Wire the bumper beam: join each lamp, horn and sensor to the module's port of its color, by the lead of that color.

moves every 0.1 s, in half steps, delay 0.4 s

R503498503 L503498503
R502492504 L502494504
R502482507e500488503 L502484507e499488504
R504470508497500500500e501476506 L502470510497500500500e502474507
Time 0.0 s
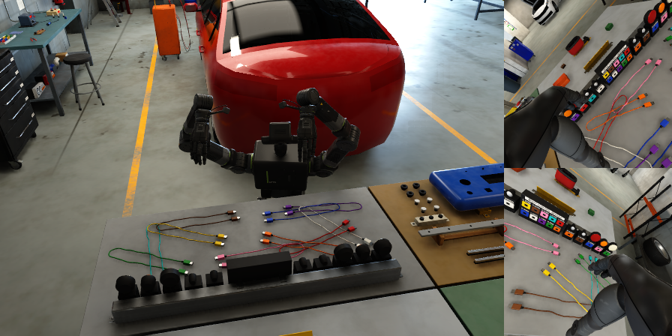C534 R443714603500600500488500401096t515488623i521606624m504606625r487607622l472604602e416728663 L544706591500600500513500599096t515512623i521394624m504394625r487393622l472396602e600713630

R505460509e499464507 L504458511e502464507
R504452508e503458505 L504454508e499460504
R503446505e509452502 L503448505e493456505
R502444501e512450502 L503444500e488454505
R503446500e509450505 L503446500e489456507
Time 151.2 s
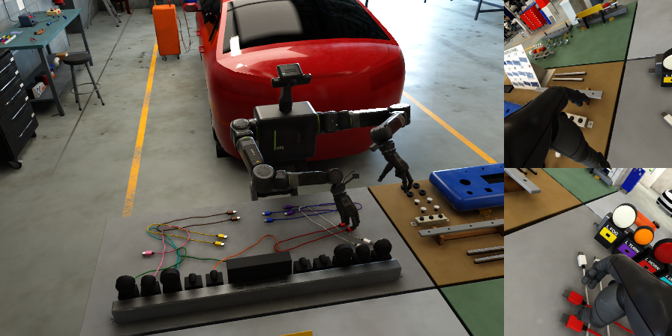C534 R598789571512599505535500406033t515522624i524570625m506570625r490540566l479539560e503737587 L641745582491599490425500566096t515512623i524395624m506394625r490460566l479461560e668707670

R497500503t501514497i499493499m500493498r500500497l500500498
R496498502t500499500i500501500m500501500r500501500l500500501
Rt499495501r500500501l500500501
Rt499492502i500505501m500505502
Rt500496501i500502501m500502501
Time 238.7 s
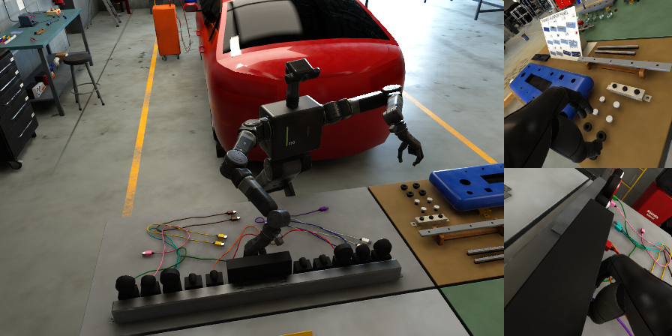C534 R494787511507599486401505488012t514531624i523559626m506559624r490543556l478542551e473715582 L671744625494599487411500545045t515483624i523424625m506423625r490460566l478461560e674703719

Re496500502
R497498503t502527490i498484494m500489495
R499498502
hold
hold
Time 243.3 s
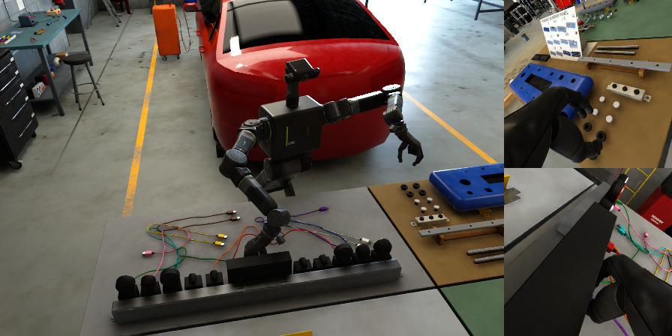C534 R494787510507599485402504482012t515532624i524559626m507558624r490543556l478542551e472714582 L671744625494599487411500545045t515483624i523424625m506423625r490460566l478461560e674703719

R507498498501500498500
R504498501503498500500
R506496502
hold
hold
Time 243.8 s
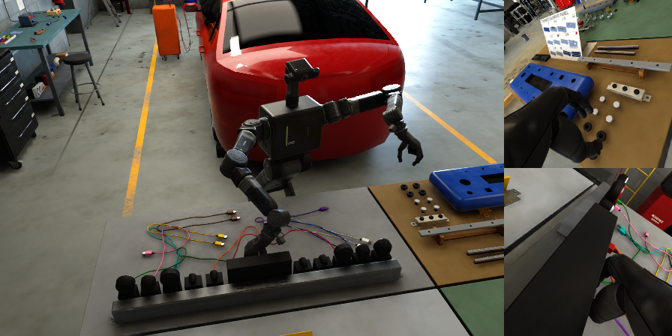C534 R494787509507599485402505483012t514532624i524559626m507559624r490543556l478542551e473714582 L670744625494599487411500545045t515483624i523424625m506423625r490460566l478461560e674703719

hold
Rt502514496i499492498m499493497
Rt499500500i500499500m500499500
Rt500499500i500501500m500501500
Rt500499500i500501500m500502500
Rt500498499i500502499m500502499
R503498500t500497499i500502499m500502499
Rt500497500i499504499m500504500r500500503l501498502
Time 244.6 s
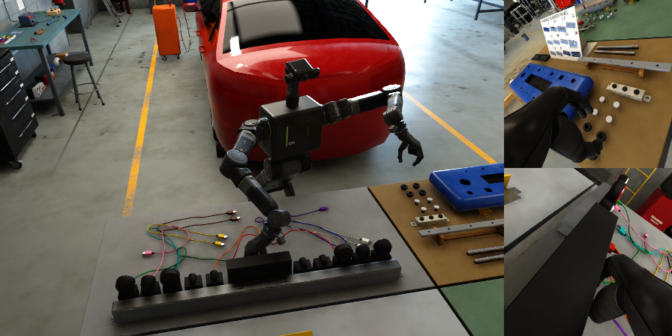C534 R495787509507599486402504482015t515530625i524561626m506560625r490543556l478542551e473714582 L671744625494599487411500545045t515483624i523424625m506423625r490460566l478461560e674703719

Rm500505501r500499504l501498503
R499498507i499503500r500498507l500498506
R496498515499502502500i500501500m500501501l500499505
R492500525499502504500t500501500i500499500r500501503
R492502535501502506500r500500502
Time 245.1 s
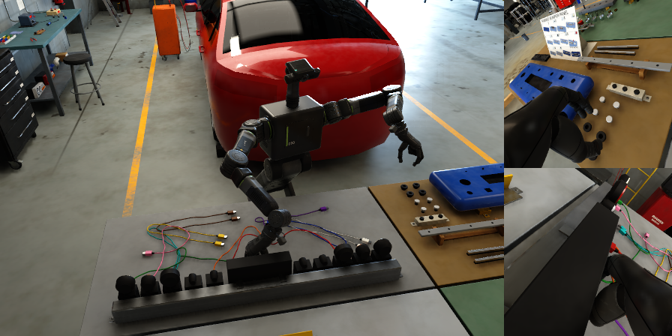C534 R496787509507599486402505482024t515527624i524566625m507565624r490542558l479540553e473714582 L671744625494599488411500545045t515483624i523424625m506423625r490460566l478461560e674703719

R493504536502502507500r500500502l501500502
R492502532502502507500r500499503
R495500522r500500501
Rr500499501
hold
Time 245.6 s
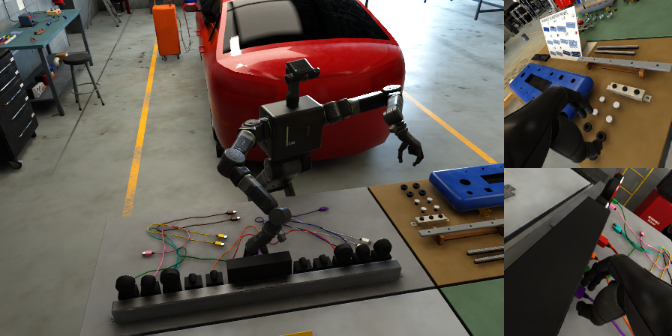C534 R494787515504599486401502483024t515528624i523566625m507567625r490541564l478539558e471713583 L671744625494599488411500545045t515483624i523424625m506423625r490460566l478461560e674703719

R499498502
hold
Rt500503500i500498500m500497500
R500500500t500505500i500496500m500495500
Ri500496500m500495500
R501500498t500504500i500495500m500494500
R501500498t500504500i500495500m500494500
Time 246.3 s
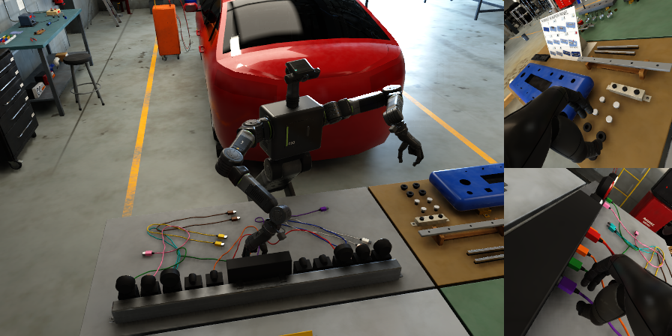C534 R494788518502599487401499484024t515528624i523566625m507566625r490540566l479539559e469712583 L671744625494599488411500545045t515483624i523424625m506423625r490460566l478461560e674703719

Rt500504500i500495500m500494500
Rt500504500i500495500m500494500
R498498499t500504500i500495500m500494500
R498498496t500504500i500495500m500494500
R499498489t500505500i500499500m500494500
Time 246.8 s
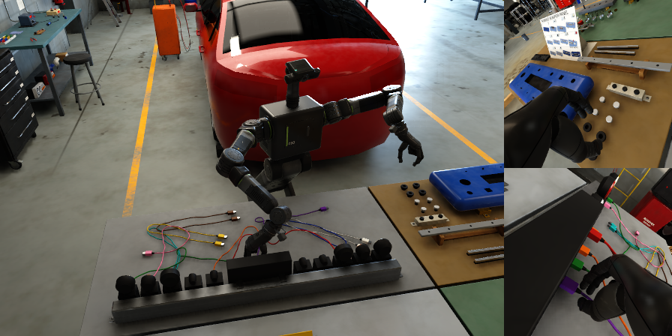C534 R494788518502599487401500484009t515534624i523559625m507558626r490540566l479539559e469713583 L671744625494599488411500545045t515483624i523424625m506423625r490460566l478461560e674703719

R501496483t501506499m500494499
R502496478t502509497i499495498m499495497
R505494475t503524491i498487496m498488493r500501498l500500498
R505494475t506537481i496481492m497482488r500500497
R508494475t507540478i496480490m498481487l501500497
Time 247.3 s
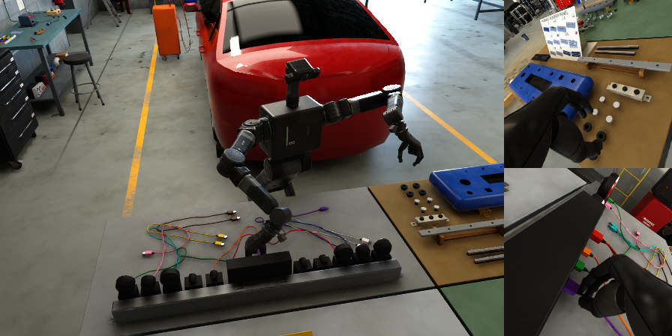C534 R494788517502599487401499484002t514536625i523555626m507551627r490540566l479539559e470713583 L671744625494599487411500545045t515483624i523424625m506423625r490460566l478461560e674703719

R508494478r500500497
R507496485r500500497l501501497
R504494495m498482488r500500497
R502496501r500500497l500500498
R502496501r500500497l500500498
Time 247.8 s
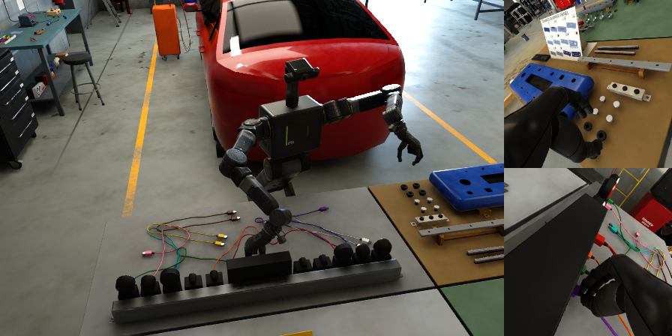C534 R493788515501599488401499485000t512541624i523552625m506548625r490540563l479539557e473714582 L670744626494599487411500545045t515483624i523424625m506423625r490460566l478461560e674703718

Rl500500498
Rr500501498l500501498
hold
Rr499501499l500501499
Rr499501499l500501499
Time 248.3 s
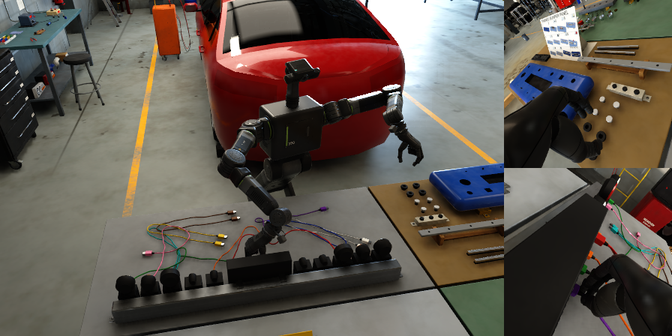C534 R493788515501599487401499484000t512540624i522552625m506549625r490540559l479540553e471713582 L671744625494599488411500545045t515483624i523424625m506423625r490460566l478461560e674703719

R504496495
R506494492r500501499l500501499
R509494486r500501499
R511494481
R512492479r500501499
R512492479
hold
R514492480
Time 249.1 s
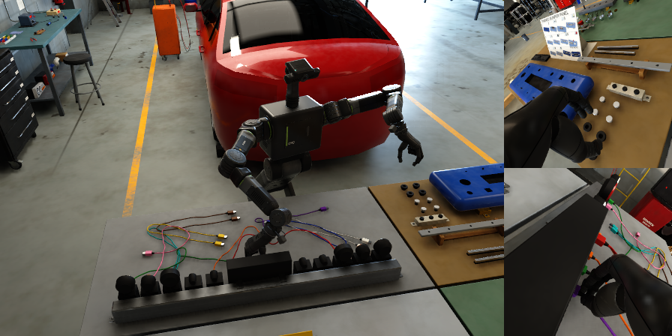C534 R493788515501599488401499485000t512540624i522552625m506549625r490542556l478542551e472714582 L671744625494599487411500545045t515483624i523424625m506423625r490460566l478461560e674703719

R512490482i497481491
R511490481
hold
R509490479
R508492481
R507492479
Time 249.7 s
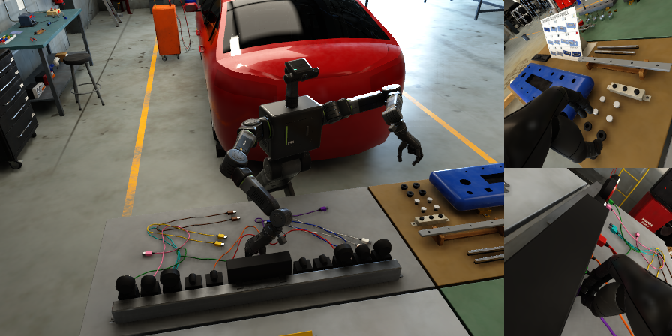C534 R494788515501599489401499485000t512541624i522552625m506549625r490543556l478542551e474714582 L670744626494599487411500545045t515483624i523424625m506423625r490460566l478461560e674703718

R509494479
hold
R511496483
R510496488
R508496494
R506494499e493488502
R503494503e493488502
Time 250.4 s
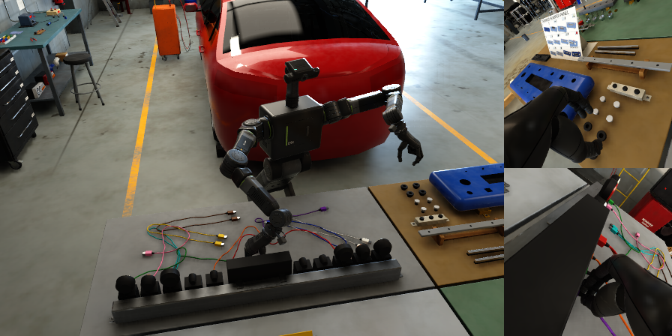C534 R493788514501599489401499485000t512540624i522551625m506549625r490543556l478542551e473714582 L670744626494599487411500545045t515483624i523424625m506423625r490460566l478461560e674703718

hold
R506494499
hold
hold
R507494495
